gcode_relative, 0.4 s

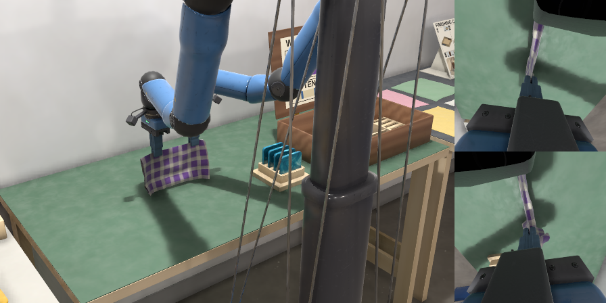R 534 -18 942, 1 0 -100, 100 0 1, 2. L 534 119 943, 1 1 -100, -100 0 -1, 2. Base. Camera -880 863 1678, 74 -53 -42, -59 -81 -1

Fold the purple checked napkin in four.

T1 G91 G1 X-3.2 Y0.8 Z-20.0 A-0.1 B-2.9 C0.0 S2.5
T2 G91 G1 X-3.3 Y1.4 Z-19.8 A-0.2 B-3.0 C0.0 S2.9
